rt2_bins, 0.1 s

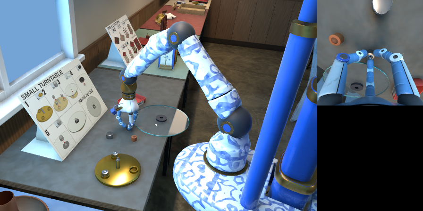R 536 -77 24, -1 0 -100, 76 -65 -1, 19, tips 0 -17 146, 15 9 146, -16 9 146. Base. Camera -69 815 770, 39 -77 -51, -87 -48 6

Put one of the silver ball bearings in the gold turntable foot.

0 128 128 128 128 128 128 247 128 128 128 128 128 128 128 128 128 128 128 128
